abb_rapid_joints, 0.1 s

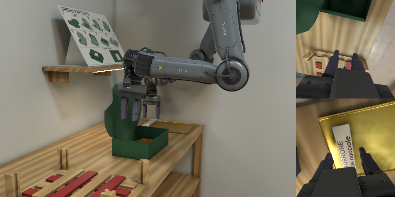R joints 20 8 20 52 1 -73 65, 496 -428 853, 0 0 -100, -100 -4 0, 69. L joints -19 -3 2 120 -38 -97 -54, 322 214 996, 8 5 -100, -100 -1 -8, 34. Torso joints 656. Base. Camera -170 1205 1241, 38 -91 -16, -92 -39 1
T_ROB_R: MoveAbsJ [20.3,7.7,20.1,51.5,0.9,-73.2,65.1], vmax, fine, tool0;
T_ROB_R: g_MoveTo 68.8;
T_ROB_L: MoveAbsJ [-19.2,-2.5,2.1,120.1,-37.9,-97.5,-54.5], vmax, fine, tool0;
T_ROB_L: g_MoveTo 34.1;
Set_torso [655.9];
Set_base [0.0,0.0,0.0];

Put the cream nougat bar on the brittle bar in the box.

T_ROB_R: MoveAbsJ [19.8,6.9,19.2,52.5,1.6,-73.4,65.5], vmax, fine, tool0;
T_ROB_L: MoveAbsJ [-19.2,-2.5,2.1,120.1,-37.9,-97.5,-54.4], vmax, fine, tool0;
Set_base [-0.1,0.1,0.0];
